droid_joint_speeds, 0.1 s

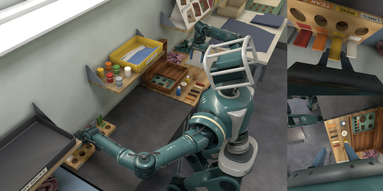R joints 135 69 -94 117 -57 116 -35, 311 -304 1082, 0 -1 -100, 100 -1 0, 58. L joints 92 67 -97 77 83 -41 14, 632 474 891, 70 -1 -71, 1 100 -1, 35. Torso joints 285. Base. Camera -134 1045 1958, 40 -65 -65, -85 -52 0

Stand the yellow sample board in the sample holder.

[0.00, 0.00, 0.00, 0.00, 0.00, 0.00, 0.00, 0.47, -0.05, -0.01, -0.01, 0.00, -0.03, 0.06, 0.03, 0.78, 0.000, 0.000, 0.000, 0.00]
